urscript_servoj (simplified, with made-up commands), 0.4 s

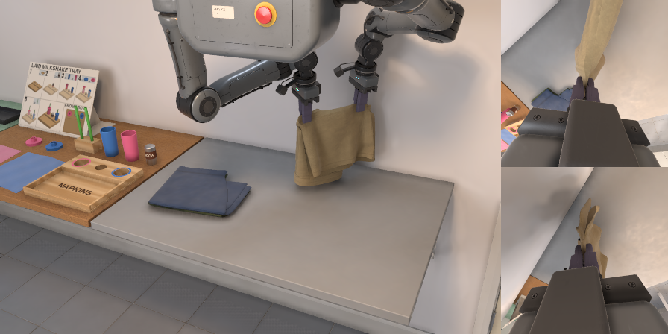R joints 63 17 -81 66 -70 -23 172, 551 -71 269, 10 12 -99, -65 -74 -15, 8. L joints 2 1 -25 104 -36 -99 20, 404 58 268, 17 5 -98, -64 -75 -15, 8. Torso joints 787. Base. Camera -996 -504 887, 78 43 -46, 46 -89 -4
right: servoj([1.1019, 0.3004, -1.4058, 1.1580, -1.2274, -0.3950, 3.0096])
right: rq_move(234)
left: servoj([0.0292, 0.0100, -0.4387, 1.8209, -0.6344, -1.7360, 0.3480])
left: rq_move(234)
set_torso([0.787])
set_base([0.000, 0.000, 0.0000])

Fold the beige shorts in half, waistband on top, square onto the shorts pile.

right: servoj([0.8957, 0.2833, -1.0442, 1.1821, -1.3217, -0.6976, 3.0096])
right: rq_move(241)
left: servoj([0.0424, 0.0182, -0.3693, 1.8123, -0.7105, -1.6935, 0.2016])
left: rq_move(240)
